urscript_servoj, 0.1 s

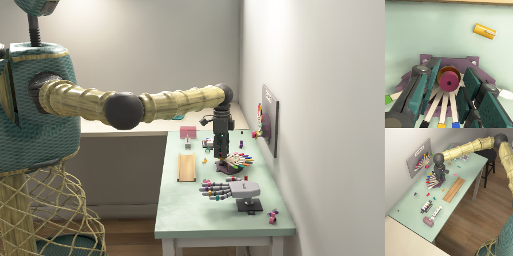R joints 105 73 71 106 -87 -85 -113, 675 -488 67, 0 0 -100, 58 81 0, 35. Torso joints 557. Camera -6 -1924 677, 35 89 -31, 93 -37 -2
servoj([1.8395, 1.2768, 1.2369, 1.8495, -1.5171, -1.4803, -1.9660])
rq_move(175)
set_torso([0.557])

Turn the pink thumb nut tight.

servoj([1.8572, 1.2731, 1.2170, 1.8485, -1.5130, -1.4756, -2.4104])
